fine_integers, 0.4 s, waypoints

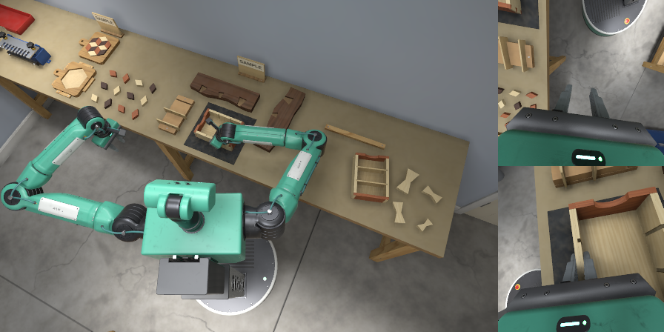R 546 31 855, 25 51 -82, 90 -43 1, 12. L 409 376 1102, 1 0 -100, -90 44 -1, 36. Base. Camera -155 -253 2204, 38 7 -92, 0 -100 -7
54633,3077,85509,-23064,-14594,-7356,1153,40942,37612,110179,-16624,26605,-60,3555,0,0,0

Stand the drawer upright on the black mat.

54631,3056,85428,-23077,-14610,-7354,4053,40954,37615,110172,-16622,26600,-43,3555,0,0,-2
